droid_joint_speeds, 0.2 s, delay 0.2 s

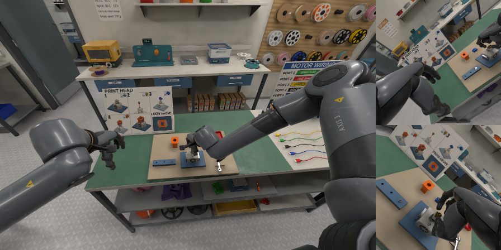R joints 97 59 -130 115 28 -41 115, 571 -141 104, -1 0 -100, 100 3 -1, 9, tips 17 29 107, 25 64 109, 6 44 75, -13 41 66. L joints 26 63 -29 142 42 -87 57, 482 158 263, 0 0 -100, -99 15 0, 69, tips 17 -4 124, 27 -89 125, 6 -90 125, -13 -40 66. Torso joints 756. Camera 132 -19 667, 73 -17 -66, -22 -98 0

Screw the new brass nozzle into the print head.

[0.24, -0.24, -0.43, -0.75, -0.19, 1.94, -1.20, 0.91, 0.000, 0.000, 0.000, 0.000, 0.000, 0.000, 0.000, 0.000, 0.000, 0.000, 0.000, 0.000, 0.02, -0.01, -0.02, 0.00, -0.01, -0.02, 0.01, 0.29, 0.000, 0.000, 0.000, 0.000, 0.000, 0.000, 0.000, 0.000, 0.000, 0.000, 0.000, 0.000, 0.000]
